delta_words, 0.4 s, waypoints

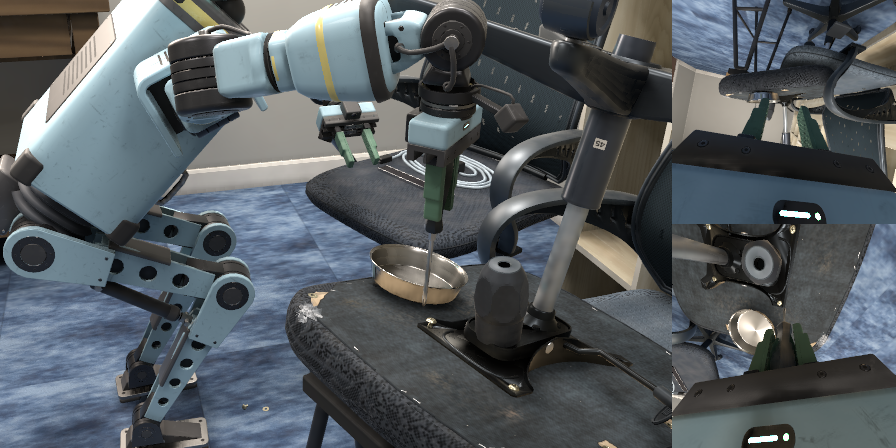R 132 384 832, 0 100 1, -50 1 -86, 26. L 57 521 1331, 29 50 -82, 94 0 34, 40. Camera 1227, 1 44 90, 100 -1 0

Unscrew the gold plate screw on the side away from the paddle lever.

R left 78 up 21 near 1 tipnear 6 cw 22 tipright 16 close 26 L right 0 tipaway 0
